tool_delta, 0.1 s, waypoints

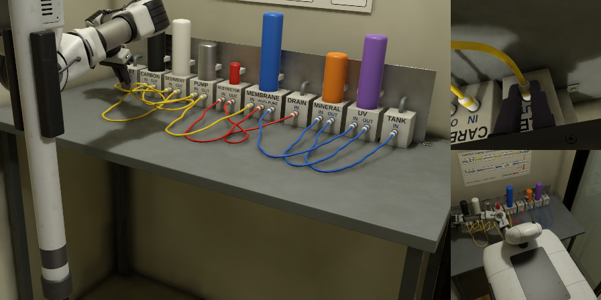R -318 431 1740, 25 87 43, -87 0 50, 12. Base. Camera 479, 1 36 93, 100 -4 0

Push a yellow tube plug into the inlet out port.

R500499499500499500513 B500500500
